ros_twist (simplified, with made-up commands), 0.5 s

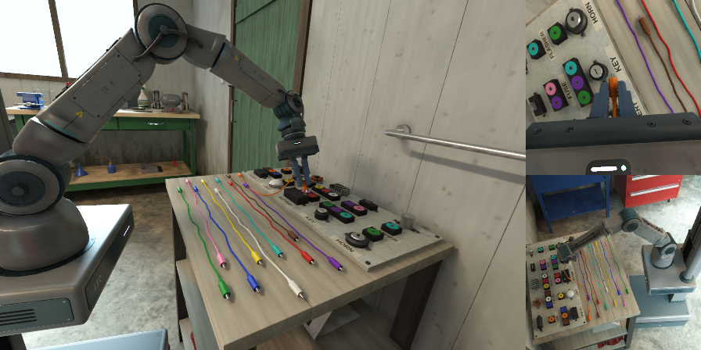R 656 47 102, 15 -45 -88, -97 12 -23, 12. Base. Camera 386 -521 318, 24 92 -31, 97 -23 7

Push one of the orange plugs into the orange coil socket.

twist: {linear: {x: 0.030, y: 0.169, z: 0.003}, angular: {x: 0.54, y: -0.24, z: -0.37}}
gripper: {position: 0.000}
cmd_vel: {linear: {x: 0.000, y: 0.000}, angular: {z: 0.000}}
